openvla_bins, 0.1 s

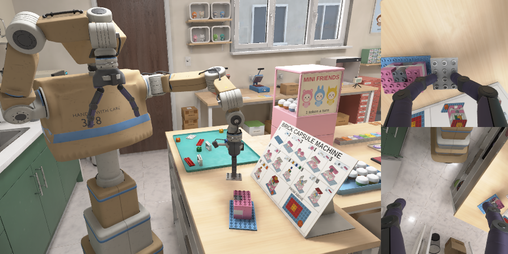R -231 -29 759, 4 94 33, 79 -23 57, 126, tips 0 -74 146, 0 74 147. L 178 186 1017, 5 94 33, 15 -34 93, 21, tips 0 18 146, 0 -20 146. Base. Camera 629, -4 -94 -33

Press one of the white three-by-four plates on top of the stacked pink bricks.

128 128 128 128 128 128 255 128 128 128 128 128 128 128 128 128 128 128 128 13 128 128 128 128 128 128 141 121 128
